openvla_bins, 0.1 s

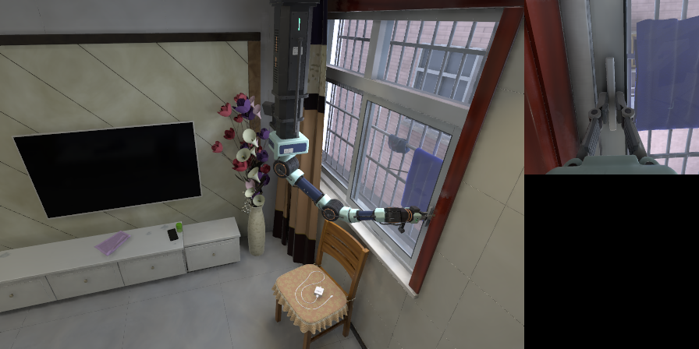R 833 209 1464, 92 7 37, -30 -46 83, 12. Base. Camera 1769, 0 -88 -48

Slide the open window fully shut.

128 128 128 128 128 128 0 128 128 128
